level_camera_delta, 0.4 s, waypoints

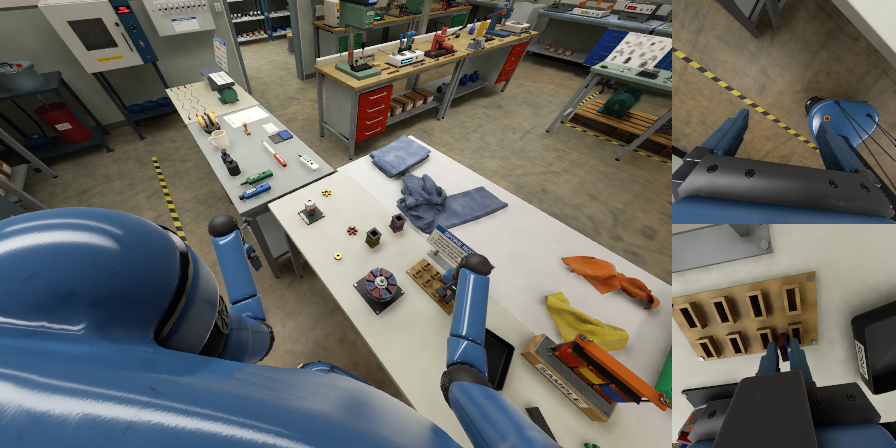R 406 809 309, 0 100 0, 60 0 -80, 18. L -328 731 409, -2 100 6, 88 5 -47, 94. Base. Camera 862, 0 78 62, 100 0 0

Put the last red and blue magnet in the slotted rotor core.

R500500500500502501482 L500500500 B500500501
